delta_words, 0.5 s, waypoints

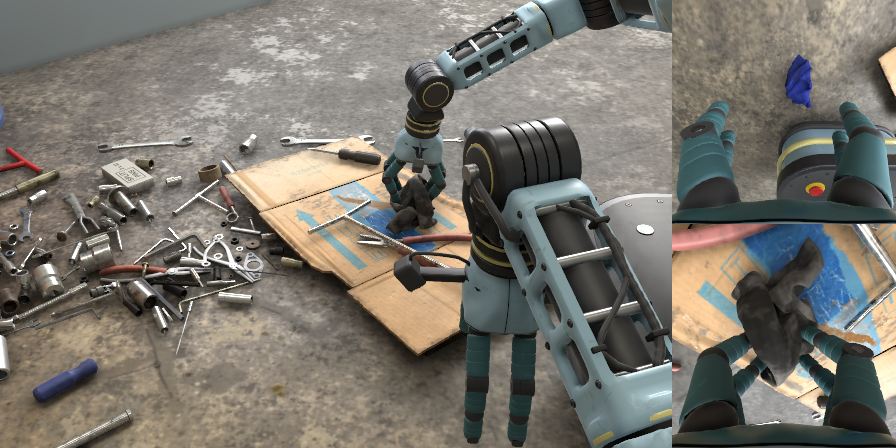R 124 738 1125, -9 99 6, -99 -9 12, 36, tips 18 -26 131, 19 26 131, -19 26 131, -19 -26 131. L 132 507 471, 0 100 0, 11 0 99, 112, tips 19 66 131, 19 -66 131, -19 -66 131, -19 66 131. Camera 813, -1 58 81, 100 2 0

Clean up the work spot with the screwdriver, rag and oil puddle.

R right 13 up 82 near 1 tipleft 1 open 25t500487500i500513500m500513500r500486500 L right 0 tipaway 0
